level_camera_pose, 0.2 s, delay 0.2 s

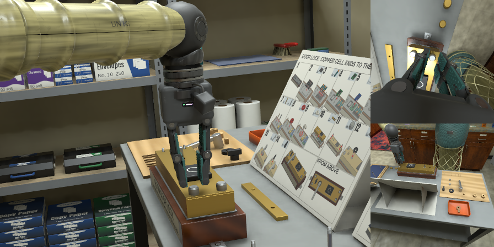R -11 261 832, 0 100 1, -99 0 -12, 22. Camera 381, -2 21 98, 100 8 0
R497565458500600501401500488022

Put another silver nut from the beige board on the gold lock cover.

R497554472500600500412500453029
